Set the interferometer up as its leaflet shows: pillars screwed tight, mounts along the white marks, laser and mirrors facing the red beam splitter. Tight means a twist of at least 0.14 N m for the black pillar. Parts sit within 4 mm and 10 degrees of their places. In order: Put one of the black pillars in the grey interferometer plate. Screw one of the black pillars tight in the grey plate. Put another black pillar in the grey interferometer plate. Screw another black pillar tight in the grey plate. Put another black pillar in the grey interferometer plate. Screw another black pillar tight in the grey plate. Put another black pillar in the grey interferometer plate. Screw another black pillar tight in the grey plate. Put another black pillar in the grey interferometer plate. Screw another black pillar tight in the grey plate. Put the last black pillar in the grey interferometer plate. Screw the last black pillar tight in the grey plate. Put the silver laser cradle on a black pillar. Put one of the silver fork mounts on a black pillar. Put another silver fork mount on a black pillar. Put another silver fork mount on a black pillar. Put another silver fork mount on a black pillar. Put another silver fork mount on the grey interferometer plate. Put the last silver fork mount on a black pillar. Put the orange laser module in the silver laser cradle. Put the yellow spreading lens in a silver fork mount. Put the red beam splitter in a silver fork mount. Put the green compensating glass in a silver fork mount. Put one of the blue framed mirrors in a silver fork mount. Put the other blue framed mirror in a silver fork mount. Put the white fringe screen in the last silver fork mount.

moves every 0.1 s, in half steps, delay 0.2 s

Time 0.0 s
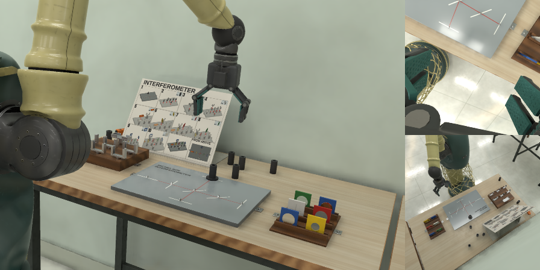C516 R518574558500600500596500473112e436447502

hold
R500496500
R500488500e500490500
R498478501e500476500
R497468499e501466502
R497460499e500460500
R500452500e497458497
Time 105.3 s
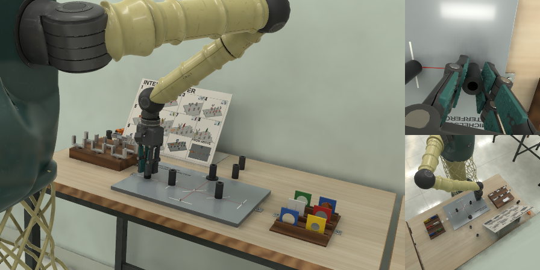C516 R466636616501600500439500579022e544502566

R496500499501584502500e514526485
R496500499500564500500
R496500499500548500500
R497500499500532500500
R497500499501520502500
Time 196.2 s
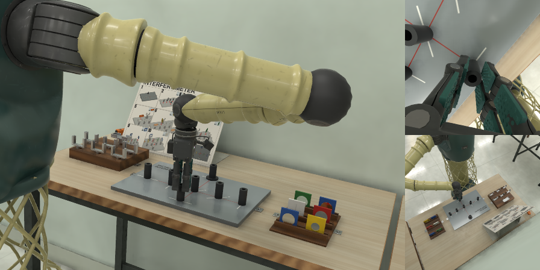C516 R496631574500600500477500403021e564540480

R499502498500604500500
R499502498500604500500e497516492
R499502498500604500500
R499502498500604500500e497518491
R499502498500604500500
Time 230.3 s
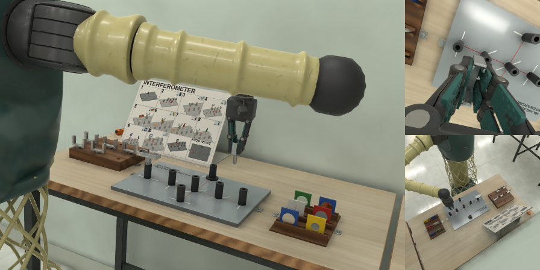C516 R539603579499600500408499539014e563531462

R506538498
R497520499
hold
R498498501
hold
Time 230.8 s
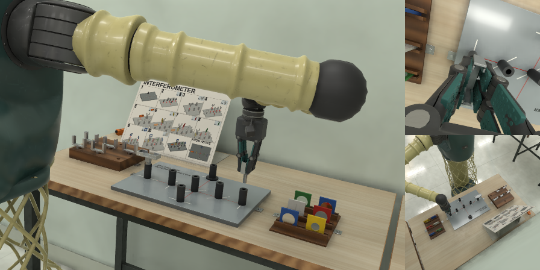C516 R544613577500600500411500545014e563533461

hold
hold
R496496501
hold
R497498503
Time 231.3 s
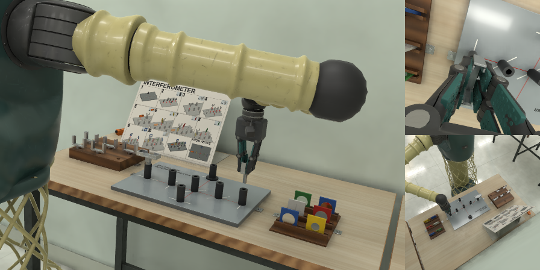C516 R544613577500600500411500545014e563533461

hold
hold
hold
R499510496
R501522496
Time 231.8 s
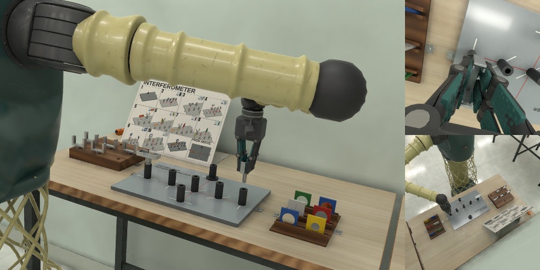C516 R543613577500600500411500545014e563533461

R501524497
R500520500
R497516499
R497516499
R498520501
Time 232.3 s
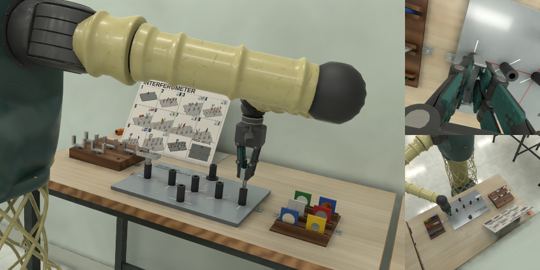C516 R544619576500600500411500545014e563534461

R498526501
R498528501
R498524501e499514503
R498512501
R497504499
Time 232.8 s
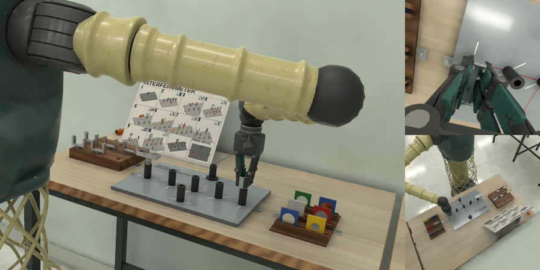C516 R544626577500600500411500545014e563536463

hold
hold
R497504499498500501514
R497504499498500501512
hold
hold
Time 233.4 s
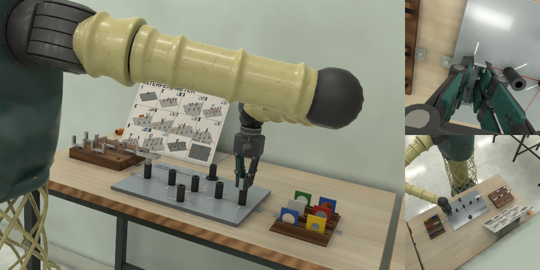C516 R544627576500600499411501545026e563537463

R498488501
R499472503
R499456503
R496444501
R483444512500494500500
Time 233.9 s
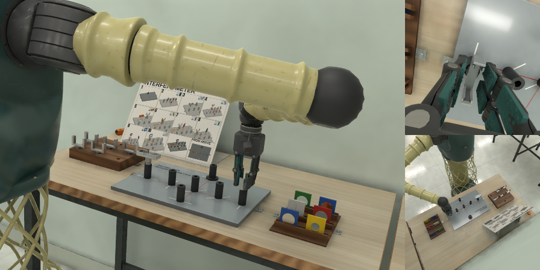C516 R544623577500600499411500545026e563535462

R456456532500482500500
R434474553500470500510e506508564
R418490567500462500500e504520583
R407500573500458500500
R404504577500456500500
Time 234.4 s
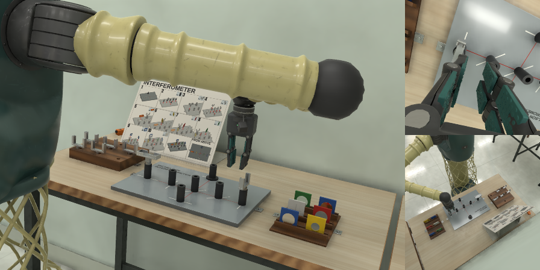C516 R535612583500600500406500533030e564534469

R402504577500456500500e491518613
R400504578500456500500e486518615
R402506577500456500500e479518616
R402504577500458500500e475512615
R402504577500456500500e469510615
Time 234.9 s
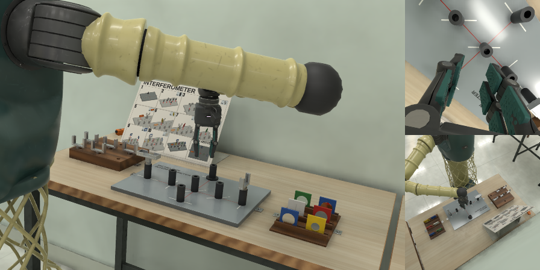C516 R507613607500600499401500488036e561540505

R402506577502456499500e463512611
R402506577503456501500e456512609
R402506577501456502500e450512609
R404504577500456500500e445510607
R402506577502456499500
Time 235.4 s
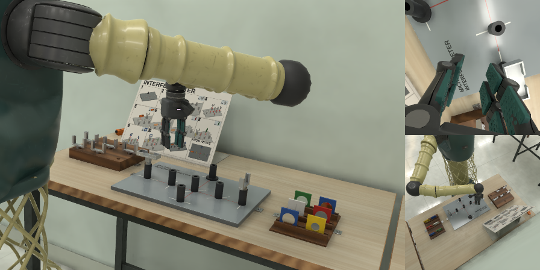C516 R480614629500600499415500448036e550542537

R403506575503458501500
R406510571501460502500e434508589
R417518565500462500500e434514578
R429528557502468499500e442516563
R450542539503478501500e457522541
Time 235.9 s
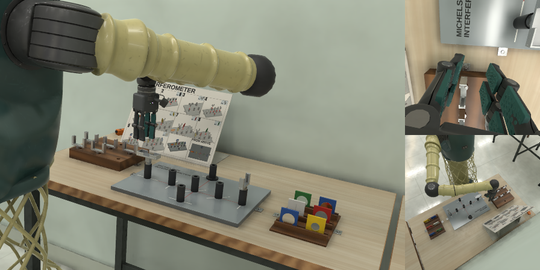C516 R454617650500600499442499418036e532544565

R476556517503490501500e476528517
R497558503e490530501
R504548499e496526495
R502532499e499516496
Re499508498
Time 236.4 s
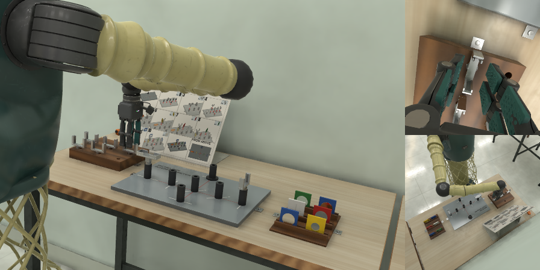C516 R445630657500600500454500411036e525551570

R500502500500498500500
hold
hold
R500500500500500500487
R500500500500498500464
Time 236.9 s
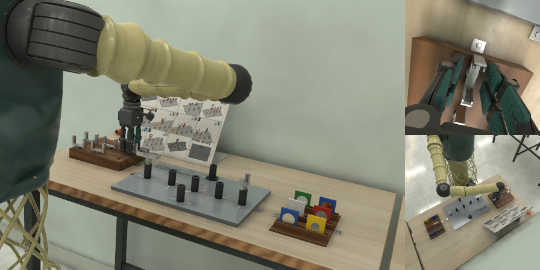C516 R445633657500600500455500411036e525552570

hold
hold
hold
R500496500
R500482500
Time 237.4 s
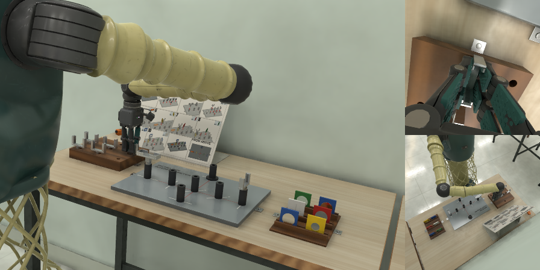C516 R445633657500600500456500410014e525552570

R500466500
R499444498
R504428494500498500500
R519424483500494500500e527462482
R537432468500490500500e540468464
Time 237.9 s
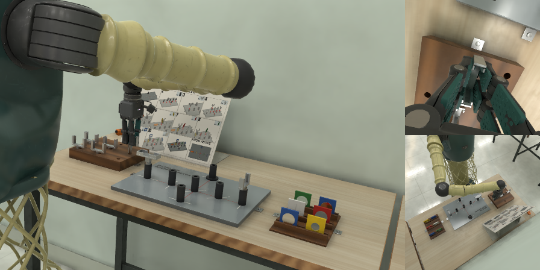C516 R446621656500600500456500410014e527545570

R558448450498484501500e555470445
R575468435498480501500e565474426
R584488426498478501500e565484415
R589496422497476499500e565486407
R591500421497474499500e561488402
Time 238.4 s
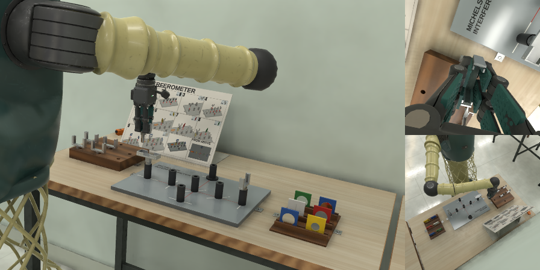C516 R462609642500600501471501404014e542538553

R589500422498474501500e558490394
R589500422498476501500e553488392
R589502422497476499500e547486392
R589502422497474499500e540490390
R589500422498474501500
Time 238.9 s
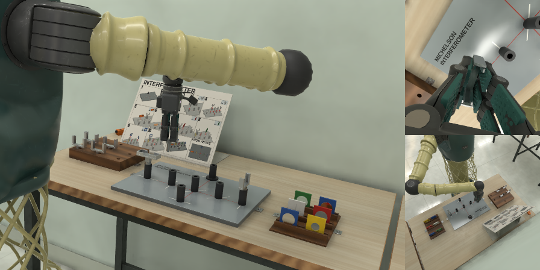C516 R487609620500600501494501400014e557535524

R589500422500476500500
R590500424500476500500e523486386
R586500425497476499500e516494390
R581502429497478499500
R570506439500480500500
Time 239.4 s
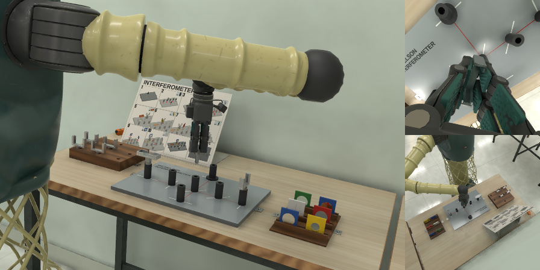C516 R509609600500600501516501401014e563532498

R558510448500484500500
R540514464499488498500
R523516481
R508510493499498498500
hold
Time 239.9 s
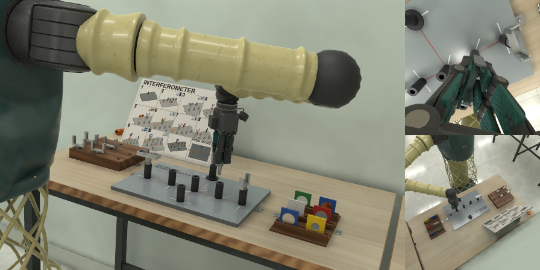C516 R525612586500600500531500405014e565530476

hold
hold
hold
R499510503
R497522503
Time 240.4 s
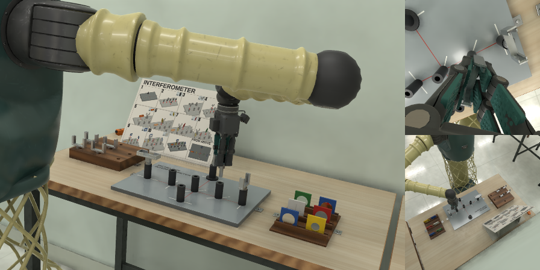C516 R526613585500600500532500405014e564530475

R497524503498502501500
R498520501
R498516501
R498514501e500510500
R498520501e500512500
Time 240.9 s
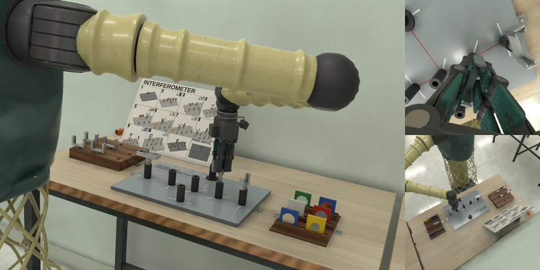C516 R526619586500600499531499405014e564531476

R500526500e499514503
R500528500
R498524501
R498512501
hold
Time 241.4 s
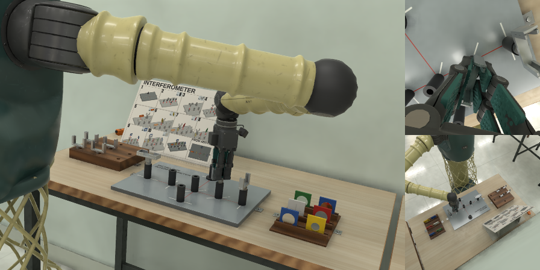C516 R526626586500600499531499405014e564535478

hold
R497504499500500500514
R497504499500500500512
hold
hold
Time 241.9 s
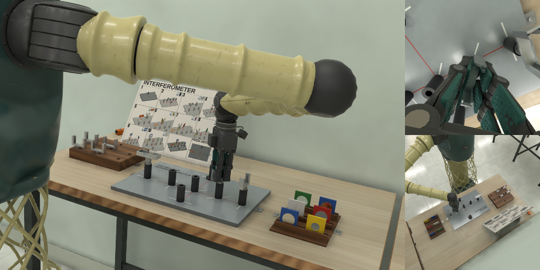C516 R526626586500600499531499405026e564535478

R498488501
R500472500
R498454501
R497442503
R479446514500504500500
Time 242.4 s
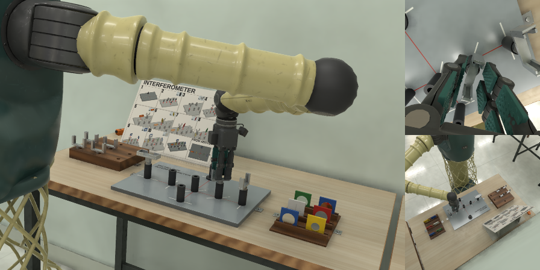C516 R526622585500600500531499405026e564534477

R452458527500510500500e500496540
R426474543499514498510e499506568
R411490553499518498500e495512589
R399500561500520500500e491512605
R394504561498522501500e484516612
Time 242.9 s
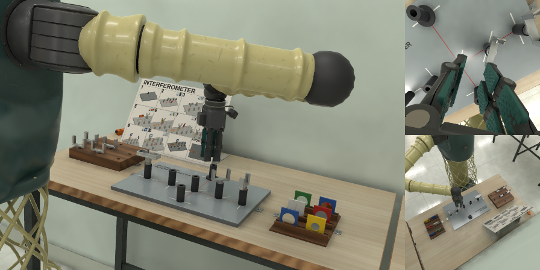C516 R514611593501600500523500403035e565531484

R392506562500522500500e476520617
R391506564501522502500e472522612
R393506563501522502500e465520612
R393506563502522499500e459520612
R392506562502522499500e452522610
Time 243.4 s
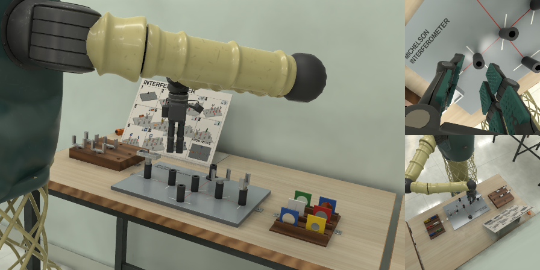C516 R482613612500600499500499400036e557537522

R393506563503522501500e446522606
R393506563503522501500e441518604
R392506562500522500500e434522602
R393506563500522500500e430522597
R393506563503520501500e425520593
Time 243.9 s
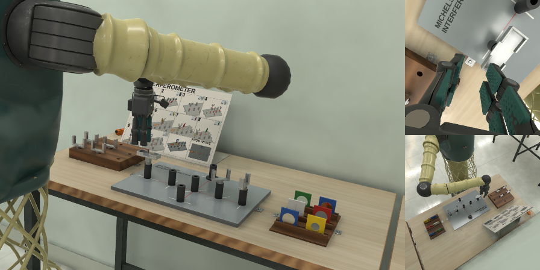C516 R456614629500600499480500402036e546541546

R395506563503520501500e424518584
R400510559502520499500e420520579
R409518554502520499500e424522567
R421530547503516501500e430526554
R446542532503510501500e450530533
